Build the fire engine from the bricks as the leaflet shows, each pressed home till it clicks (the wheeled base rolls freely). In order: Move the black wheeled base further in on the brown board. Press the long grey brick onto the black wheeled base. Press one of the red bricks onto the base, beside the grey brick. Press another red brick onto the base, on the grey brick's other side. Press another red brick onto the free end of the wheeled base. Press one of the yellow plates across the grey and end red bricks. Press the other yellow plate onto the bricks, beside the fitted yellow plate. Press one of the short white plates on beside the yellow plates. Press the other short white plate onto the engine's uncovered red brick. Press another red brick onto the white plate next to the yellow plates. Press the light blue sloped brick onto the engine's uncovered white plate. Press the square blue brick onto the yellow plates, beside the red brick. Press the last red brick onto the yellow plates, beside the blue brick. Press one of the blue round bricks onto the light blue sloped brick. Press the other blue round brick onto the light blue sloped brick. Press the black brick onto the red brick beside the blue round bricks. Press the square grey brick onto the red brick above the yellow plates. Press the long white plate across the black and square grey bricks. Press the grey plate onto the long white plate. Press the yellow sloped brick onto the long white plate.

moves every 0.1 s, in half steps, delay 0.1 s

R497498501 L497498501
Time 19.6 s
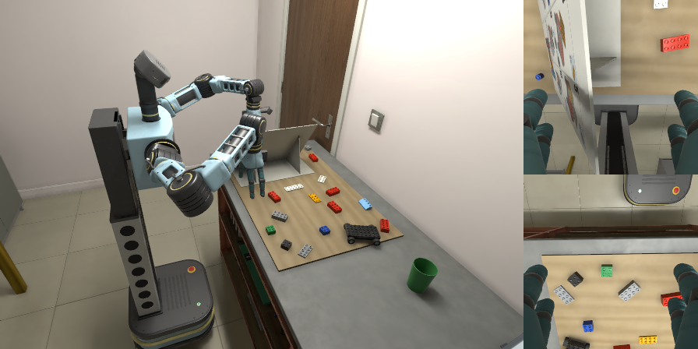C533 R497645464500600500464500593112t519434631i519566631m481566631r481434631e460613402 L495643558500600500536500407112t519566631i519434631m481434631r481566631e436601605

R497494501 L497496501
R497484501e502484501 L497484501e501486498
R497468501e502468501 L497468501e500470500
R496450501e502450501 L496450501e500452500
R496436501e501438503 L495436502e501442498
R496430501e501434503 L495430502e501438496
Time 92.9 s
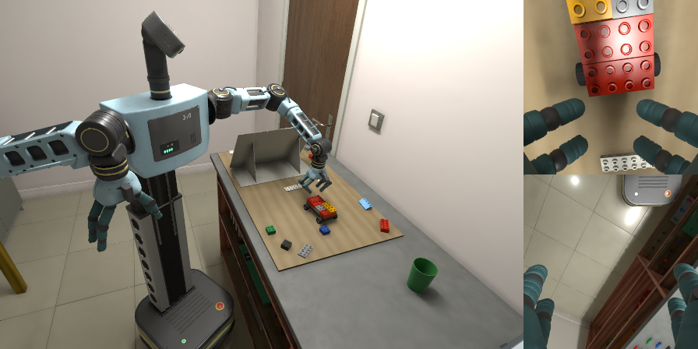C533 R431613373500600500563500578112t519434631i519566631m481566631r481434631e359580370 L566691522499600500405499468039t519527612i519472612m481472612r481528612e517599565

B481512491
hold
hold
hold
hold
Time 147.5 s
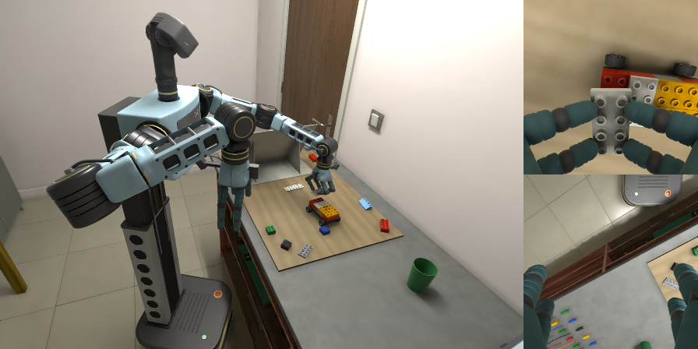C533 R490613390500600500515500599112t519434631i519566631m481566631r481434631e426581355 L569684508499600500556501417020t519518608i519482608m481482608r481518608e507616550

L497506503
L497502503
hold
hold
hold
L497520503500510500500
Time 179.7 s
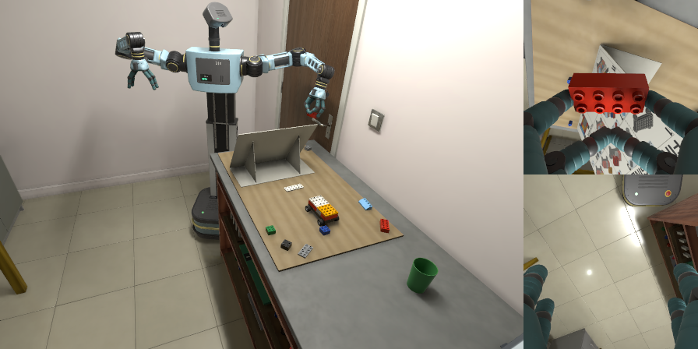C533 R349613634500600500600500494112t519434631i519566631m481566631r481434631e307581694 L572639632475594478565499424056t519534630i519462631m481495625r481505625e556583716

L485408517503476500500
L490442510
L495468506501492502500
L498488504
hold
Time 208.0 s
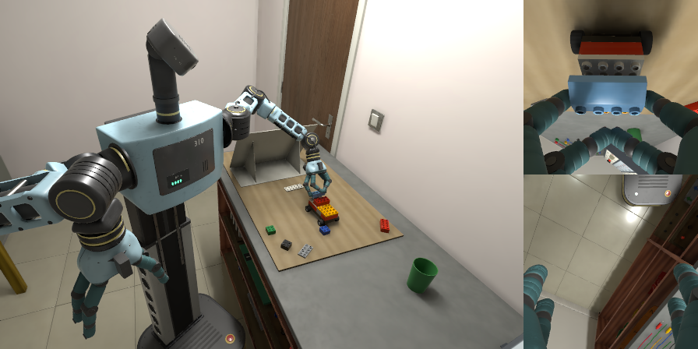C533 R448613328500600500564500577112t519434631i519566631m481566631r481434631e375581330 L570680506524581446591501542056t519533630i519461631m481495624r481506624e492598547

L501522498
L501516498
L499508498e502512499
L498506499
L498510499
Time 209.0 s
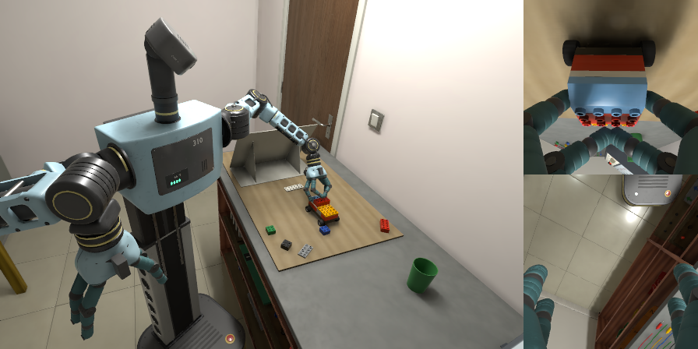C533 R447613327500600500564500577112t519434631i519566631m481566631r481434631e375580330 L572686505523581445591501541056t518533630i519461631m481495624r481506624e496601546

L499516502
L497510503
L497504503
L498500501
L498498501
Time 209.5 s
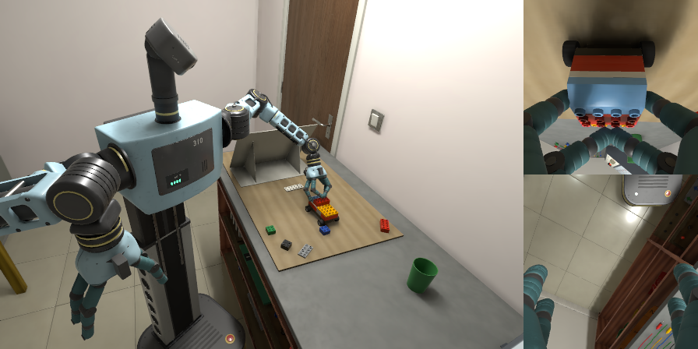C533 R447613327500600500564500577112t519434631i519566631m481566631r481434631e375580329 L571686505523581446591501541056t518533630i519460631m481495624r481506624e496601546

hold
hold
hold
Lt500476494i500538490m500513493r500486493
L498498499t500492499i500514499m500505498r500495498
L498496499t500501500i500499500m500499500r500501500
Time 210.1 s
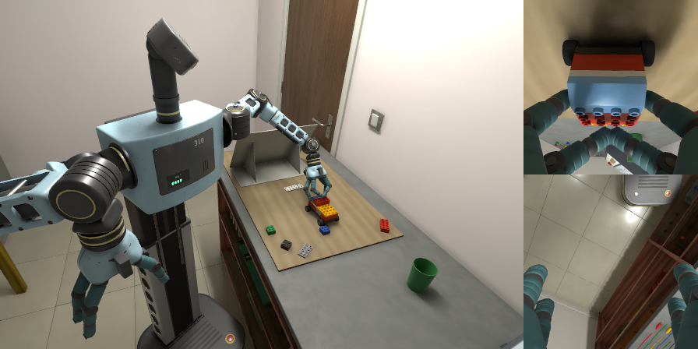C533 R448613328500600500564500577112t519434631i519566631m481566631r481434631e375580330 L571686505523581446591501541056t518533630i519460631m481495624r481506624e495601547

L498492499t500503500i500497500m500497500r500503500
L498480499t500505500i500495500m500496500r500505500
L499466496502500501500t500514500i500486499m500471505r500529505
L500450477508500500500m500468506r500531506
L503444449516500503500t500506501i500494500m500470505r500529505e513454498
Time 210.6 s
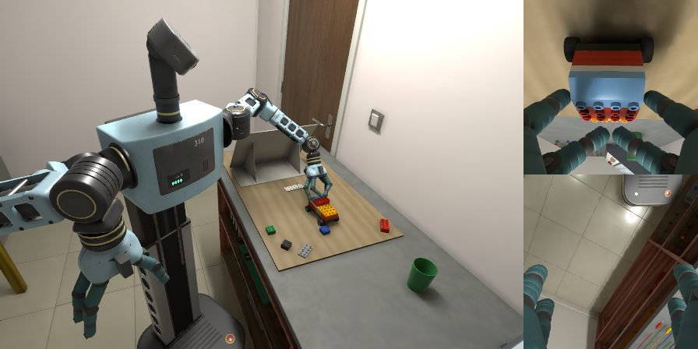C533 R448613328500600500564500577112t519434631i519566631m481566631r481434631e375580330 L571684505523581446591502541069t518540630i519454632m481488626r481513626e495600547

L509450407525500507500t500498501i500503500m500482502r500517502e547446489
L514466368532498513500i500508500r500509500e589454474
L515494342537498517500i500509500m500495500r500505500e625478457
L515522334537496517500i500506500
L514558358539496518500
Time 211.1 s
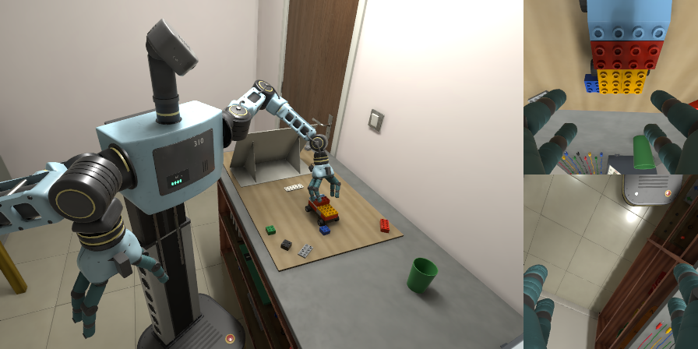C533 R448613328500600500564500577112t519434631i519566631m481566631r481434631e375581330 L573676492519589458591500541077t518544631i519451631m481458631r481542631e505591544

L511584393537496515500
L505592435533496514500
L500582465528496510500
L498556485
hold
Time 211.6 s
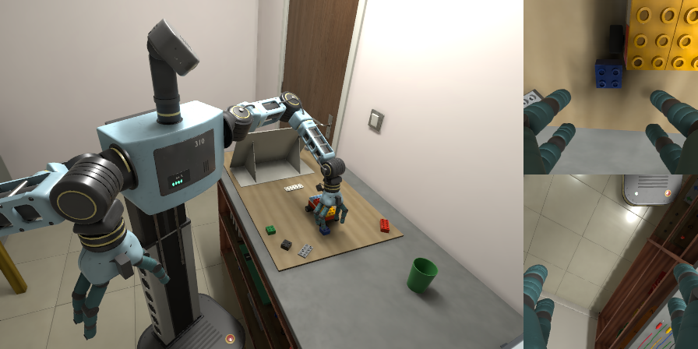C533 R448613327500600500564500577112t519434631i519566631m481566631r481434631e375581330 L575691468507598483590500543072t518544632i519456631m481457631r481543631e529598530

L498510499504500501500
hold
L498500501
hold
Lt500495500i500506500m500506500r500494500
L498502501t500489500i500512500m500512500r500488500
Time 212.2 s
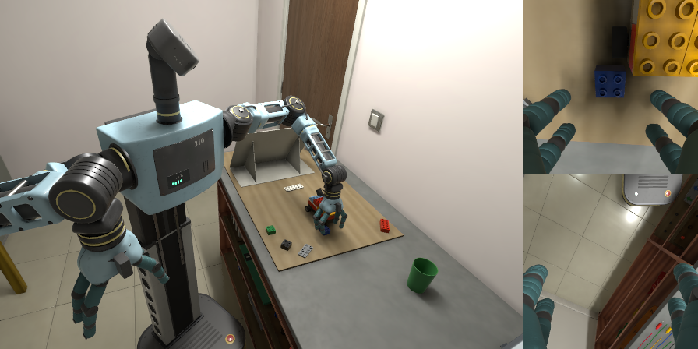C533 R448613327500600500564500577112t519434631i519566631m481566631r481434631e375581330 L575694468506599488590500543072t518544632i519456631m481457631r481543631e532600527

Lm500512500
L498504501t500489500i500512500m500512500r500489500
L498504501t500496499i500506499m500506499r500494499
L498506501t500487496i500520495m500520495r500480495
L498508501t500495499i500506499m500506499r500494499
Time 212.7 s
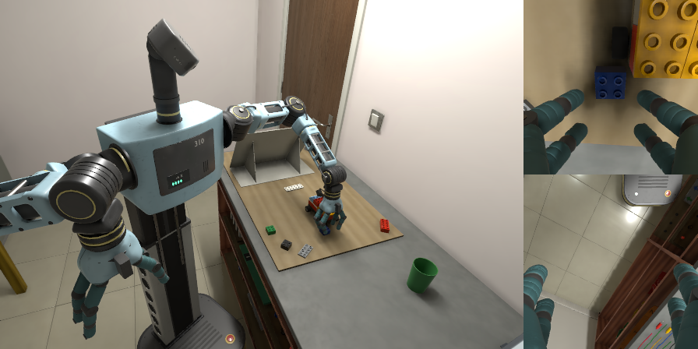C533 R448613327500600500564500577112t519434631i519566631m481566631r481434631e375581330 L575695468506599488590500543045t518531631i519469631m481470631r481531631e532600527

L498518501t500488498i500517496m500517496r500483496
L498528501t500504502i500494502m500493502r500507502
L498530501
L498526499
L498516499
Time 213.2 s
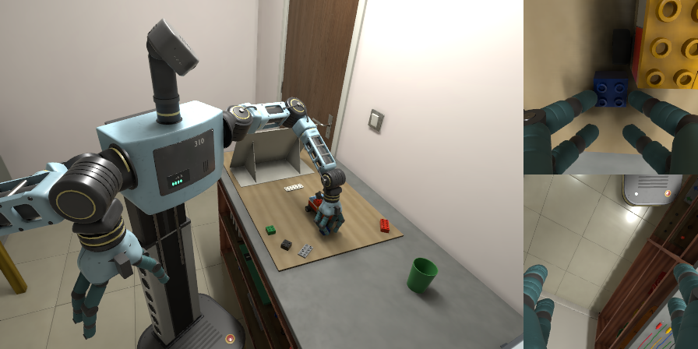C533 R448613327500600500564500577112t519434631i519566631m481566631r481434631e375581330 L575698468506599488590500543027t518523630i519480629m481481629r481520629e533602525

hold
hold
hold
Lt500494500i500506500m500505500r500494500
Lt500488500i500512500m500511500r500488500
Lt500488500m500511500
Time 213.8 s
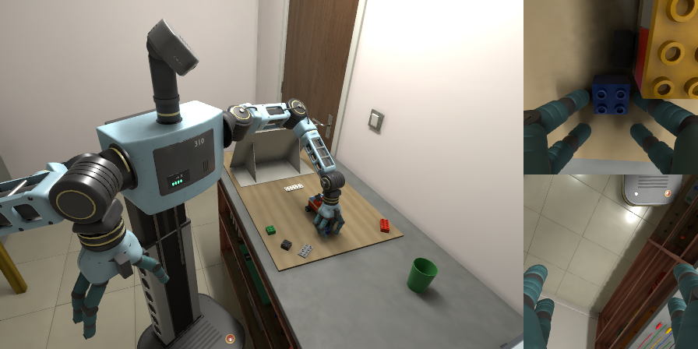C533 R448613327500600500564500577112t519434631i519566631m481566631r481434631e375581330 L575701468506599488590500543038t518527631i519473631m481473631r481527631e534602525

Lt500496499i500506499m500506499r500495499
Lt500488495i500520492m500517493r500484493
Lt500479489i500534482m500528484r500472484
L498492501t500475487i500538478m500530481r500469481
L498482501t500472487i500541476m500524485r500476485
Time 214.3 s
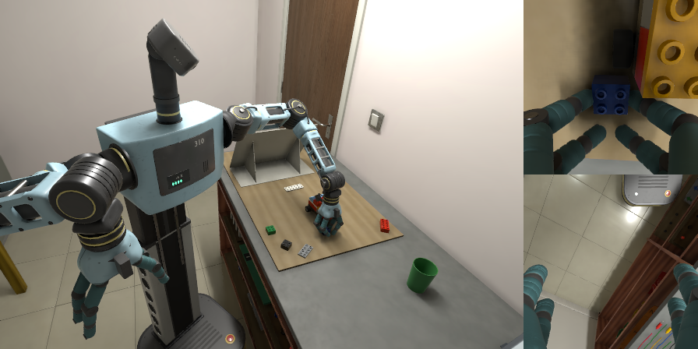C533 R448613327500600500564500577112t519434631i519566631m481566631r481434631e375581330 L575701468506599488590500543026t518521631i519479631m481488628r481512628e534602525

L498466501m500521487
L498450501
L499432504
L499418510
L503406532
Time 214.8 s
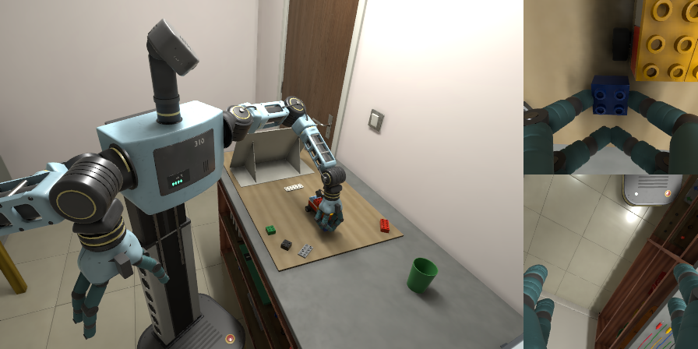C533 R448613327500600500564500577112t519434631i519566631m481566631r481434631e375581330 L575695468506599488590500543024t518520630i519479631m481495625r481505625e532600527

L504404557500502500500
L508426586
L510456601
L510488595499502502500e457486531
L508506579
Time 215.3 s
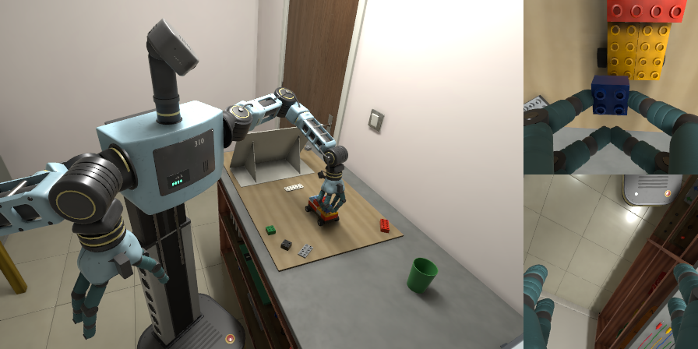C533 R448613327500600500564500577112t519434631i519566631m481566631r481434631e375581330 L576679479506599488590500543024t518520630i519479631m481495625r481505625e523594535

L506510550500502500500
hold
L501502511
hold
hold
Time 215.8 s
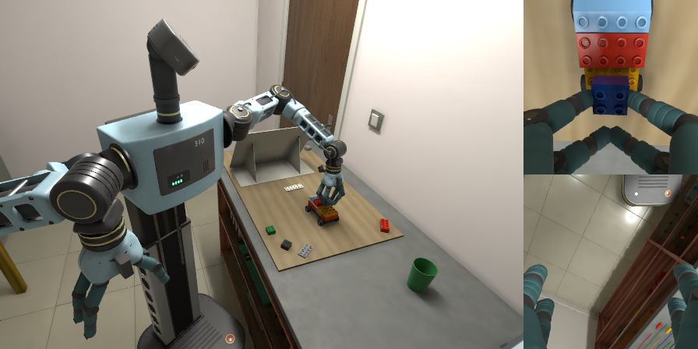C533 R448613327500600500564500577112t519434631i519566631m481566631r481434631e375581330 L578680489506599487591500542024t518520630i519479631m481495625r481505625e519593538

hold
L499510504499498504500
L499522504498498508500
L499530504498498508500
L499530504
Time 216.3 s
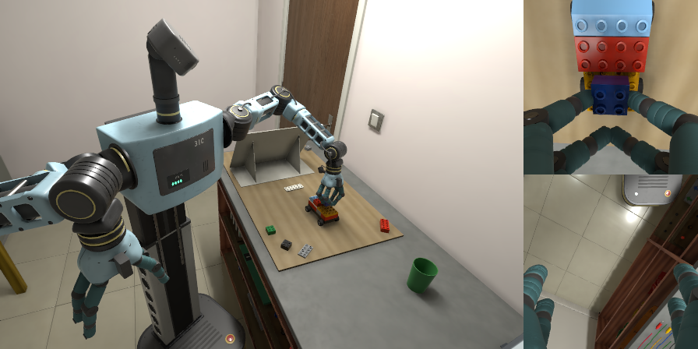C533 R448613327500600500564500577112t519434631i519566631m481566631r481434631e375581330 L578682490504599487591502542024t518520630i519479631m481495625r481505625e520593537

L499522502
L497514503499500502500t501474489i500541475m500522486
L495508503
L496506501
L498510501
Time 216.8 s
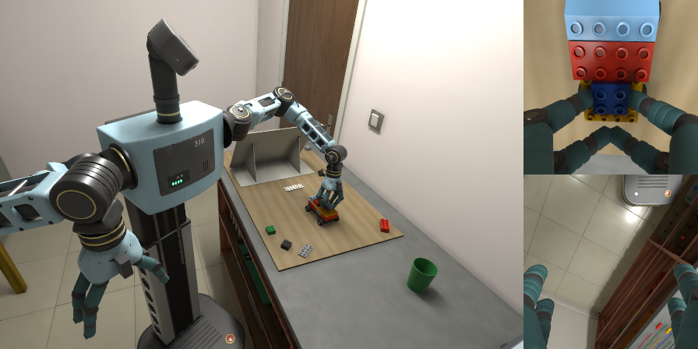C533 R448613327500600500564500577112t519434631i519566631m481566631r481434631e375581330 L578686490502599486590504543025t519520630i519479631m481495625r481505626e522594536

L500514500
L500520500
L500522500
hold
hold
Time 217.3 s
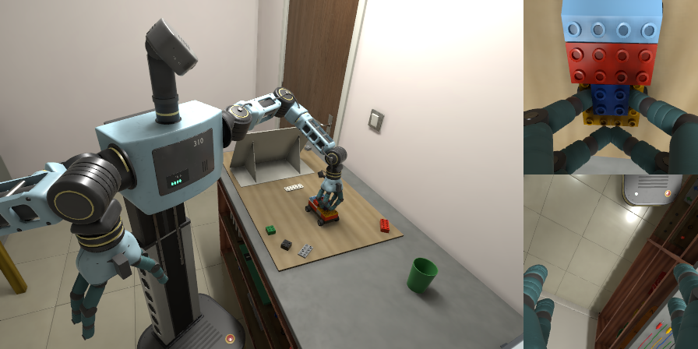C533 R447613327500600500564500577112t519434631i519566631m481566631r481434631e375581330 L578687490502599486590504542024t519520630i519479631m481495626r481505626e523595535

L499512502t500472488i500540477
L499508502
L499504502
L498502501
L498502501
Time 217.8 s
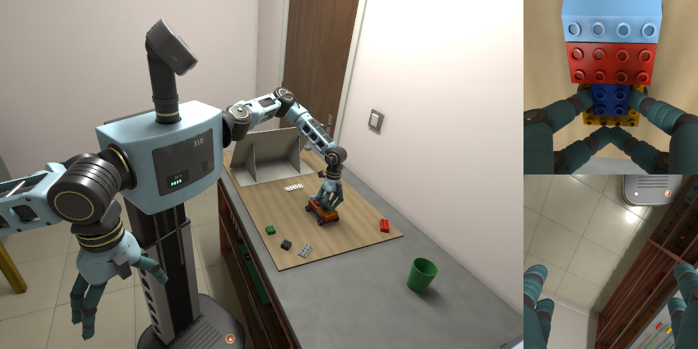C533 R447613327500600500564500577112t519434631i519566631m481566631r481434631e375581330 L578687490502599487590504542024t519520630i519479631m481495626r481505626e523595535

L498502501
hold
hold
L498500501t500486495i500523491m500512494r500488494
Lt500499500i500499500m500501500r500501500
L498498501t500502500i500498500m500498500r500502500
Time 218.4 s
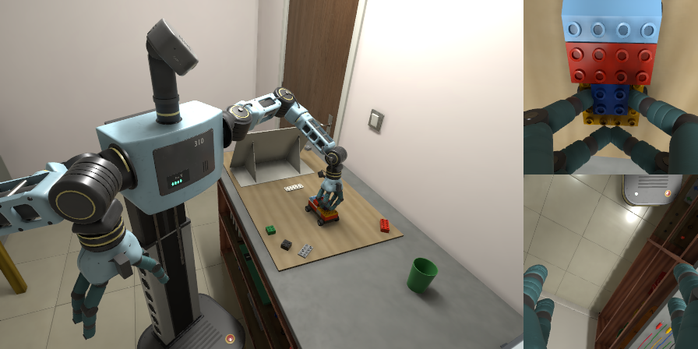C533 R448613327500600500564500577112t519434631i519566631m481566631r481434631e375581330 L578687490502599487590504542024t519520630i519479631m481495626r481505626e523595535

L498494501t500504500i500496500m500496500r500504500
L498482501t500511500i500491499m500484502r500515502
L502470499501498498500t500525500i500477499m500469504r500530504
L520476487498490493500t500528501i500474500m500462505r500538505
L546490472496482486500t500519500m500469503r500531503
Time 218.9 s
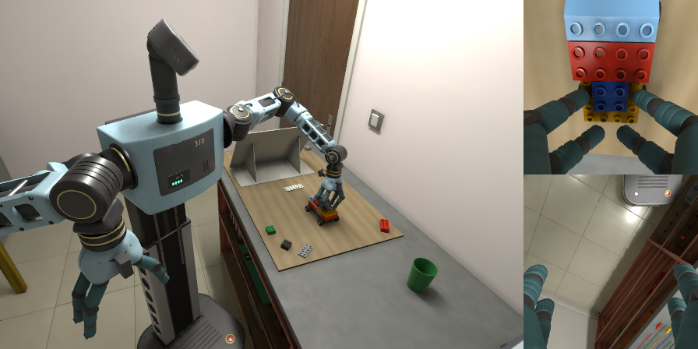C533 R448613328500600500564500577112t519434631i519566631m481566631r481434631e375581330 L578685490502599486590504543046t519532631i519469631m481482628r481518628e522594536

L577508456488470484500i500489500m500480501r500520501
L602518444482460482500
L621520442478452481500
L630520446477448479500
L639516459478448477500
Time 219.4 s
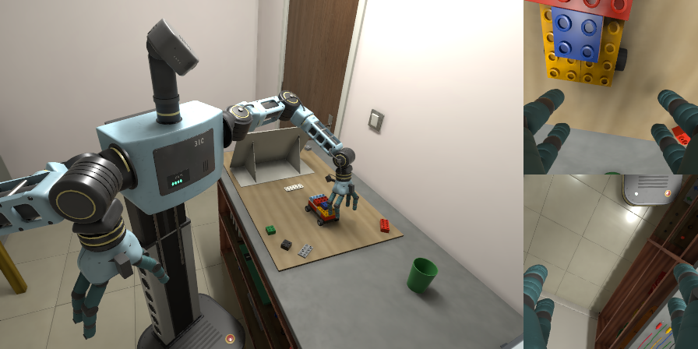C533 R448613327500600500564500577112t519434631i519566631m481566631r481434631e375581330 L590686483512598482582501557085t519551631i519450631m481451631r481549632e529597530

L645514476478448475500m500499500
L647508497481448473500
L644506513483448474500e546530428
L633506524483446472500e539528432
L619508527486448471500r500501500e534532433
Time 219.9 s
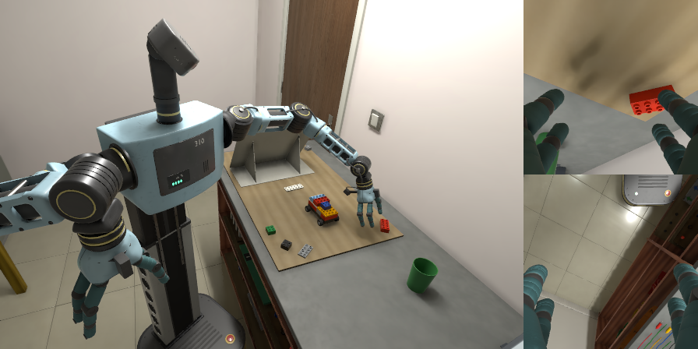C533 R448613327500600500564500577112t519434631i519566631m481566631r481434631e375581330 L621689477535591476556501583085t519551631i519449631m481450631r481550632e539605518

L593516523489454472500
L568522518494462477500
L540518514496474484500
hold
hold
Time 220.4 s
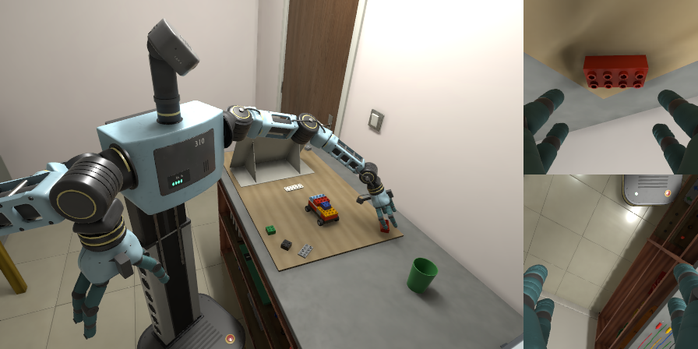C533 R448613327500600500564500577112t519434631i519566631m481566631r481434631e375581330 L640692481554582482530501595085t519551631i519449631m481450631r481551632e544610507

hold
L498500499501500498500
L498498499
hold
L498502501t500494501i500504500m500504500r500497500
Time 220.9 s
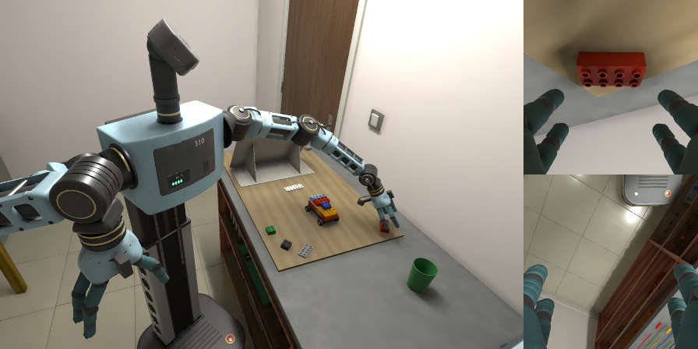C533 R448613328500600500564500577112t519434631i519566631m481566631r481434631e375581330 L641692482556581484527500596085t519551631i519449631m481450631r481551632e544611506

L495520503
L495538503i500504500r500496500
L495542503t500498500i500504500m500503500r500496500
L496534501t500500499i500501500m500501500r500499500
L496520501t500495499i500509500m500508500r500492500
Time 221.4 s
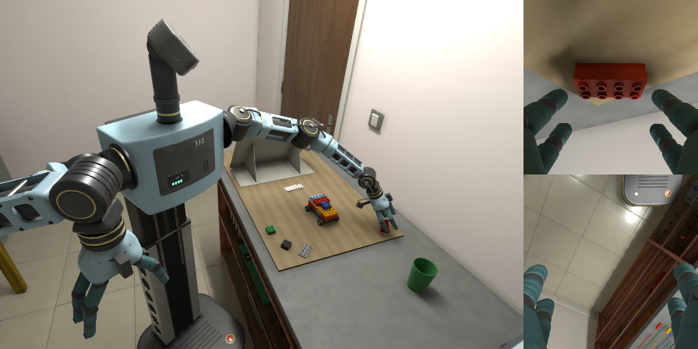C533 R448613328500600500564500577112t519434631i519566631m481566631r481434631e375581330 L641696482556581484527500596076t519545632i519453631m481453631r481548632e544614504

Lt499500500i500501500m500501500r500498500
Lt500495500i500508500m500508500r500492500
Lt500502501i500498500m500498500r500502500
Lt500502500
L498498499
hold
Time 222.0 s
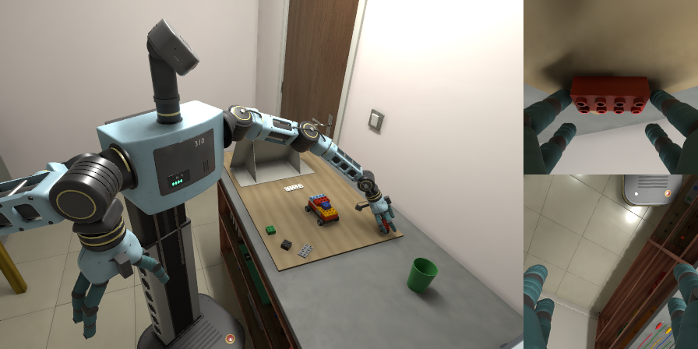C533 R448613327500600500564500577112t519434631i519566631m481566631r481434631e375581330 L640700482557581484527500596072t519544631i519457631m481456632r481544632e544616502

Lt500495500i500506500m500505500r500495500
Lt500488500i500511500m500511500r500490500
L498496499i500511500r500489500
Lt500488500i500511500m500511500r500489500
Lt500502500i500499500m500512500r500488500
Lm500512499r500488499
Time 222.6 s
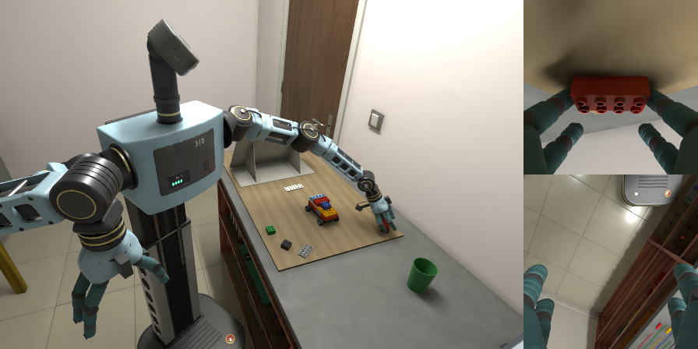C533 R448613327500600500564500577112t519434631i519566631m481566631r481434631e375581330 L641700482557581484527500596059t519537632i519461632m481466632r481535632e544616502

Li500499499m500512499r500487499
Lt500487498i500515498m500513496r500487496
Lt500475494i500533492m500525489r500474489
Lt500467490i500545484m500534481r500467481
Lt500470491i500545484m500527485r500473485
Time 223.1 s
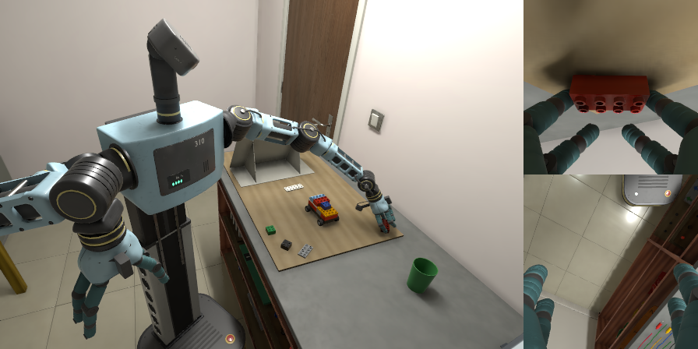C533 R448613327500600500564500577112t519434631i519566631m481566631r481434631e375581330 L641699482557581484527500596058t519535631i519461631m481485628r481515628e544616502

Lt500469490i500548481m500518490r500483490
Lt500469491i500547482m500517491
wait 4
L498492501
L498482501
L498464501
L494450500500502500500
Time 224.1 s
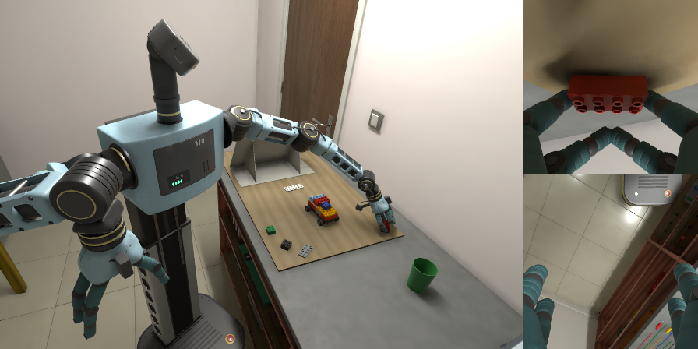C533 R448613327500600500564500577112t519434631i519566631m481566631r481434631e375581330 L641699482557581484527500596056t519534630i519461631m481495625r481506624e544615502

L473442500500510500500
L445442503500522500500
L405448505500538500500
L373454507500550500500
L348460506500558500500
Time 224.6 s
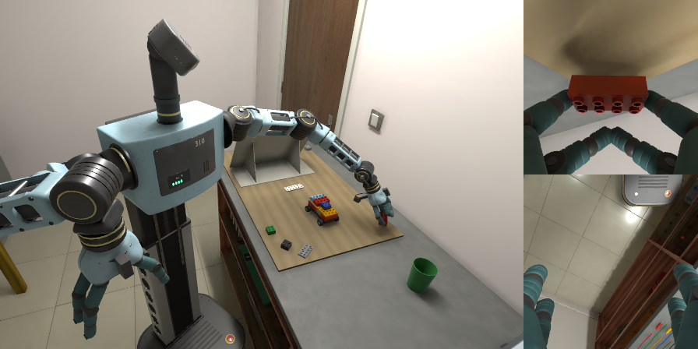C533 R448613327500600500564500577112t519434631i519566631m481566631r481434631e375581330 L635689482555581479536500593056t519534630i519461631m481495625r481506624e541607514

L336464504500562500500
L332466503499564502500
L332468503499564502500
L343470504498564501500e408468567
L358474502498562501500
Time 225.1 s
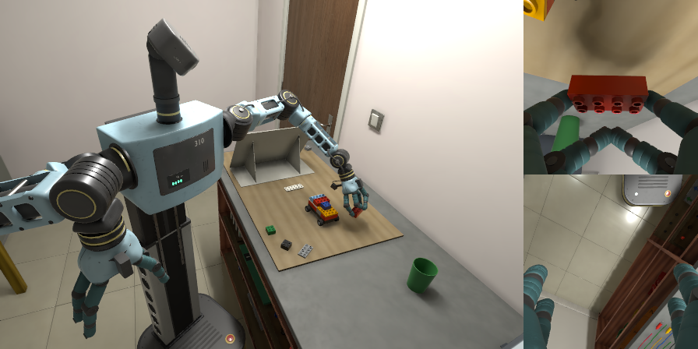C533 R448613328500600500564500577112t519434631i519566631m481566631r481434631e375581330 L605683483543581461569499573056t519534630i519461631m481495625r481506624e524595534

L381478501498556501500
L406484500498546501500
L440488499498532501500
hold
L485496500
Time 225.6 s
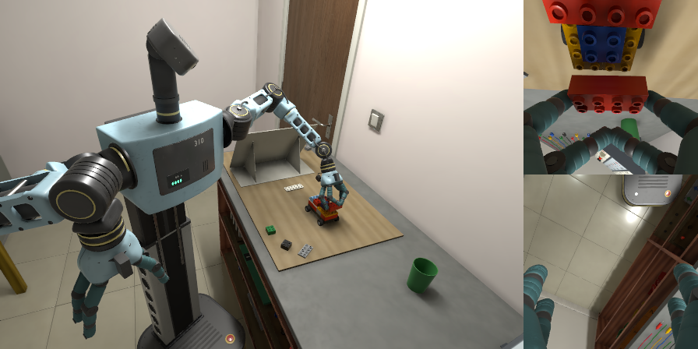C533 R448613328500600500564500577112t519434631i519566631m481566631r481434631e375580329 L582679483527581448589499546056t519534630i519461631m481495625r481506624e511592542

hold
hold
hold
L499510504499502502500
L500520506
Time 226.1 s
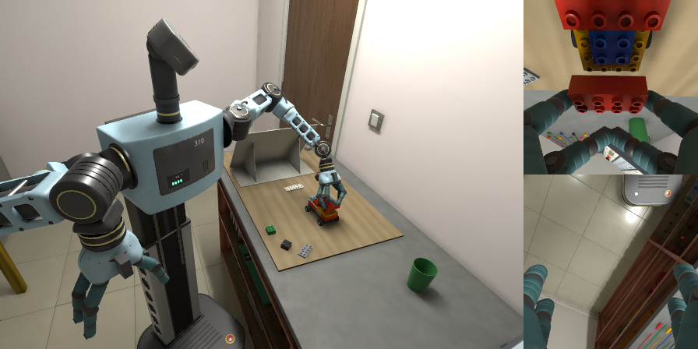C533 R448613327500600500564500577112t519434631i519566631m481566631r481434631e375580330 L581678483525581446591500542056t519534630i519461631m481495625r481506624e510593542

L500528508499502504500
L500528506
L498524506
L497516503
L497510503
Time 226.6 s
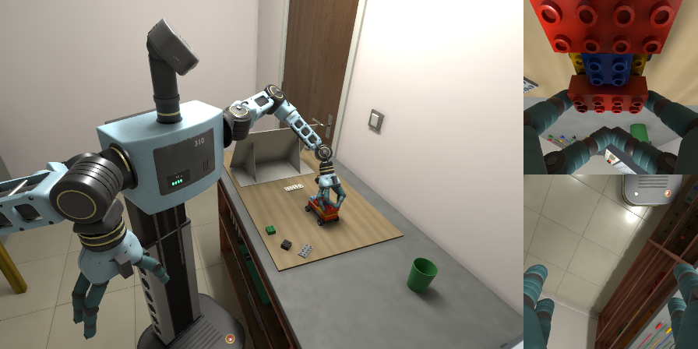C533 R448613327500600500564500577112t519434631i519566631m481566631r481434631e375581330 L581683484522581446591502541056t519534630i519461631m481495625r481506624e512594541

L498506501
L498510501
L500516500
L500522500
L502528499
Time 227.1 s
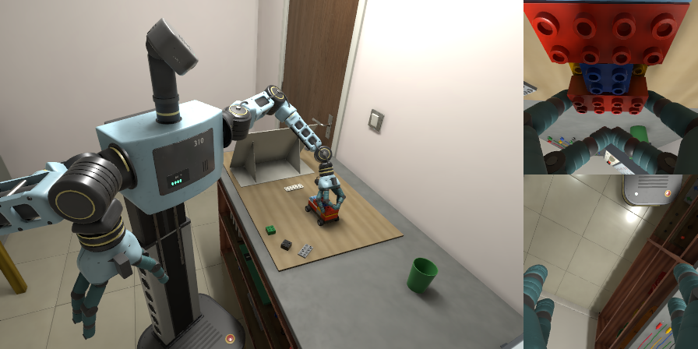C533 R448613327500600500564500577112t519434631i519566631m481566631r481434631e375580330 L581685484523581446591502541056t518534630i519461631m481495625r481506624e513595541

L502526499
L500522500
L499514502
L498506501
L497502503500500500500
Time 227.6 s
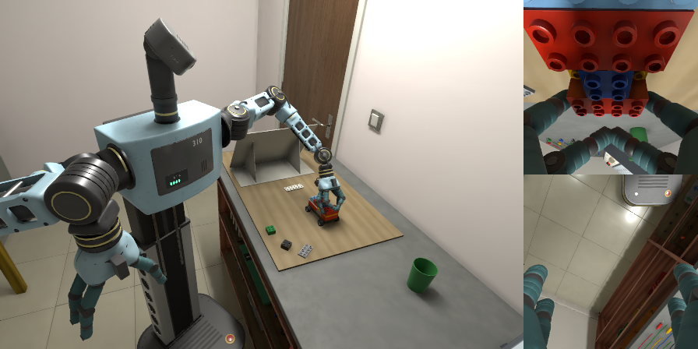C533 R447613327500600500564500577112t519434631i519566631m481566631r481434631e375581329 L581686484523581446591502542056t518534630i519461631m481495625r481506624e515595540

L497498503
L498496501
hold
L498498499
hold
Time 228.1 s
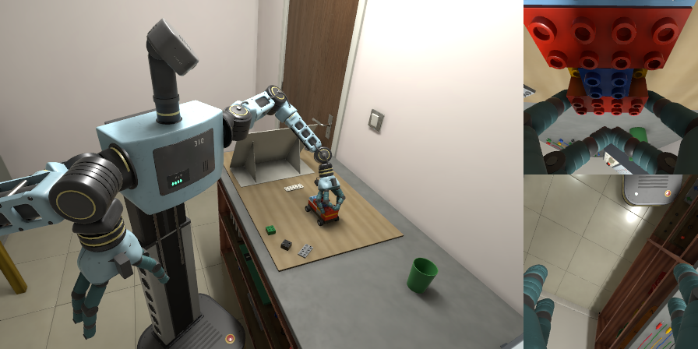C533 R448613327500600500564500577112t519434631i519566631m481566631r481434631e375581330 L581686484523581446591502542056t518534630i519461631m481495625r481506624e513595541

hold
hold
hold
hold
L496498501
hold
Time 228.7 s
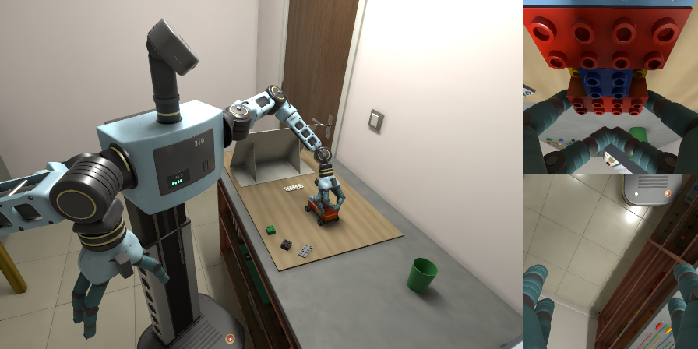C533 R448613327500600500564500577112t519434631i519566631m481566631r481434631e375580330 L581686484523581446591501542056t518534630i519461631m481495625r481506624e513595541

hold
hold
L498496499t500476494i500537490m500513493r500487493
Lt500492499i500513499m500504498r500495498
L498494499t500501500i500499500m500499500r500501500
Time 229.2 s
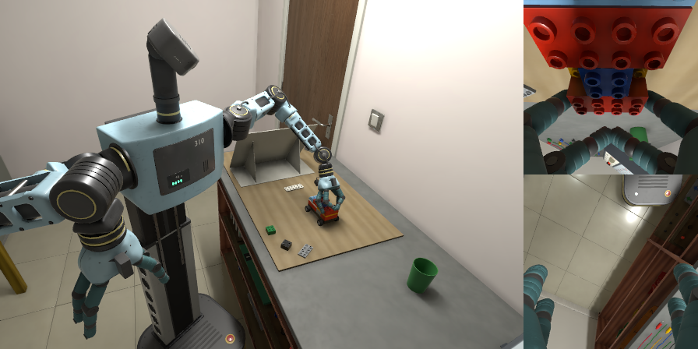C533 R448613327500600500564500577112t519434631i519566631m481566631r481434631e375580330 L581686484523581446591501542057t518534630i519461631m481495625r481506625e513595541

L496490501t500503500i500497500m500497500r500503500
L496478501t500505500i500496500m500495500r500505500
L498470501t500515500i500486500m500471505r500529505
L498472501i500488500m500468506r500531506
Lt500506501i500494500m500470505r500529505
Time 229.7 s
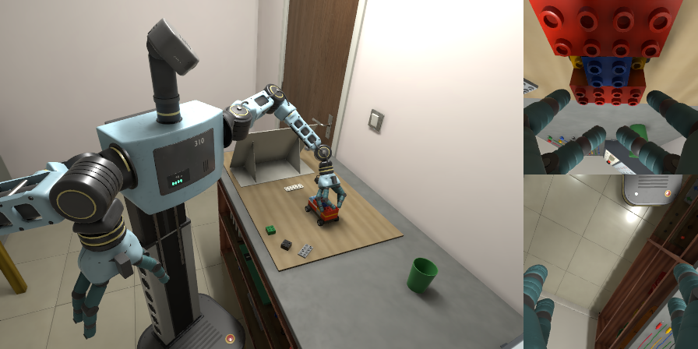C533 R448613328500600500564500577112t519434631i519566631m481566631r481434631e375581330 L581683484523581446591502542075t518544631i519452631m481482628r481519628e512594541

Lt500497501i500503500
Li500508499m500491500r500509500
Lt500497500i500507500m500495500
Li500505500
L498492501t500495500i500505500m500506500r500494500
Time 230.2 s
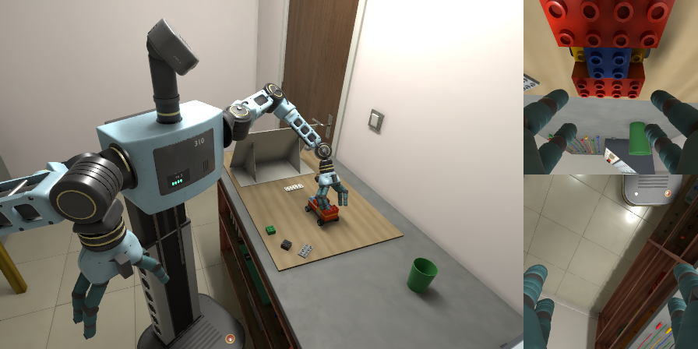C533 R448613327500600500564500577112t519434631i519566631m481566631r481434631e375580330 L581681484523581446591502542074t518544631i519454631m481458631r481543631e511593542

L498466499502490499500t500488500i500512500m500512500r500488500e481486507
L498432499506480500500i500512500r500488500e468468511
L496390499510464503500t500489500i500512500m500512500r500488500e455446512
L494358498513454506500t500495500i500510500m500505500r500495500e450428508
L495338496514446508500t500495500i500505500m500505500r500495500e451428504
